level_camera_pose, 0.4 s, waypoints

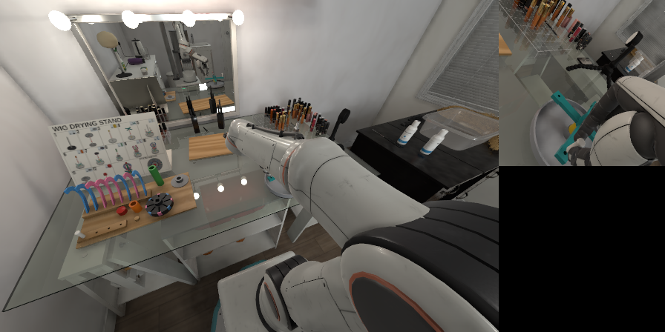R 96 503 496, 11 99 2, 74 -10 67, 0, tips 21 53 176, 23 81 178, 9 63 90, -14 61 80, -31 59 72. Base. Camera 632, 0 69 72, 100 0 0
R524626374511599502574490567000t500500500i500500500m500500500r500500500l500500500 B500500500

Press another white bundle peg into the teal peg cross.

R524627374510599503574490566000t501510497i501490497r500501501
